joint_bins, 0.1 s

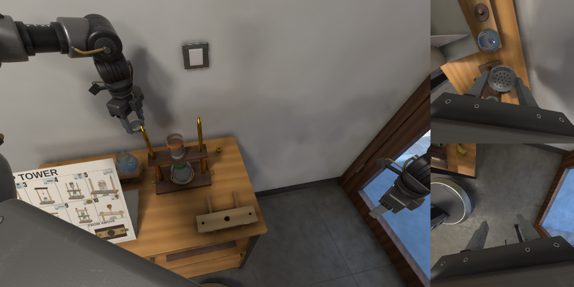R joints 90 37 -121 81 -60 4 -102, 562 -358 123, 0 0 -100, 84 -54 0, 62. L joints 109 57 -120 97 -75 8 40, 499 465 256, 0 0 -100, 100 2 0, 57. Torso joints 833. Base. Head 21 49. Camera 123 28 746, 61 23 -76, 36 -93 0

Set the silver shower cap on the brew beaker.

128 128 128 128 128 128 128 144 130 118 130 127 127 132 136 109 127 128 128 128 128 128
